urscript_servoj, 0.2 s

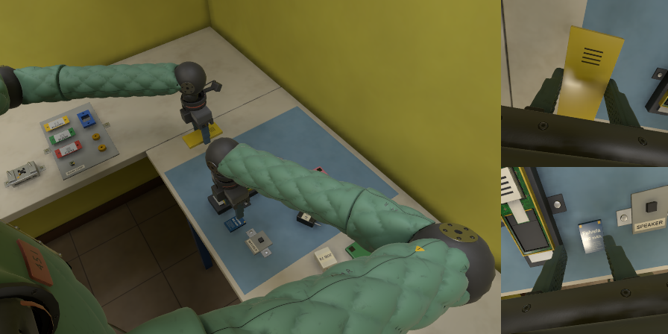R joints 72 24 -103 113 65 -78 108, 567 64 62, 1 0 -100, -25 -97 0, 48. L joints 44 54 -59 111 63 -91 35, 681 309 97, 0 0 -100, -25 -97 0, 52. Torso joints 858. Camera 201 -411 922, 44 48 -76, 68 -73 -6
servoj([1.2489, 0.4124, -1.7970, 1.9699, 1.1318, -1.3695, 1.8895]) # right
rq_move(144) # right
servoj([0.7670, 0.9471, -1.0375, 1.9336, 1.0994, -1.5801, 0.6045]) # left
rq_move(135) # left
set_torso([0.858])

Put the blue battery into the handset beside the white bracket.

servoj([1.2227, 0.4201, -1.8138, 1.9790, 1.1014, -1.3623, 1.9014]) # right
servoj([0.7662, 0.9468, -1.0377, 1.9304, 1.0995, -1.5783, 0.6021]) # left
rq_move(158) # left
